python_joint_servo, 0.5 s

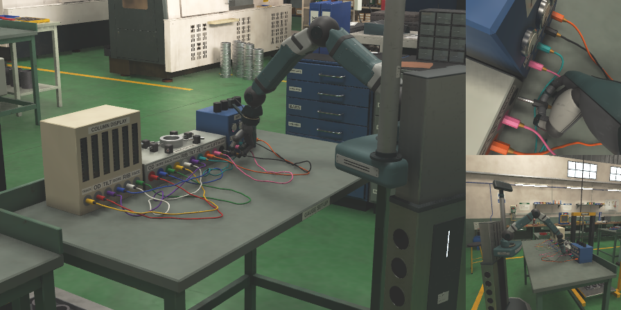R joints -20 47 91 30 108, 623 238 28, 13 66 -74, 16 -75 -64, 1, tips 17 34 106, 21 56 108, 6 46 62. Torso joints 665. Base. Camera -1464 1603 767, 80 -52 -28, -55 -84 0
arm.servo_j([-0.355, 0.822, 1.593, 0.518, 1.882])
arm.gripper.move(0.001)
arm.move_thumb(0.017, 0.034, 0.106)
arm.move_index(0.021, 0.056, 0.108)
arm.move_middle(0.006, 0.046, 0.062)
torso.move(0.665)
base.move(0.000, 0.000, 0.000)

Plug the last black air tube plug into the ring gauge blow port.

arm.servo_j([-0.353, 0.831, 1.576, 0.521, 1.897])
arm.gripper.move(0.000)
arm.move_thumb(0.019, 0.048, 0.099)
arm.move_index(0.021, 0.044, 0.101)
arm.move_middle(0.006, 0.045, 0.061)
